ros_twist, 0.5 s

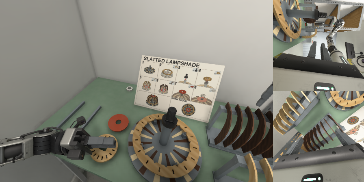R 340 -400 272, 1 0 -100, 72 70 1, 110. L 290 87 174, 0 -100 6, -18 6 98, 16. Base. Head 2 38. Camera 126 4 505, 78 3 -62, 4 -100 0

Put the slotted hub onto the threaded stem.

right_twist: {linear: {x: 0.000, y: 0.000, z: 0.000}, angular: {x: 0.00, y: 0.00, z: 0.00}}
right_gripper: {position: 0.110}
left_twist: {linear: {x: -0.059, y: 0.099, z: -0.148}, angular: {x: -0.24, y: 0.29, z: 1.04}}
left_gripper: {position: 0.016}
cmd_vel: {linear: {x: 0.000, y: 0.000}, angular: {z: 0.000}}
head: {pan: 0.00, tilt: 0.00}
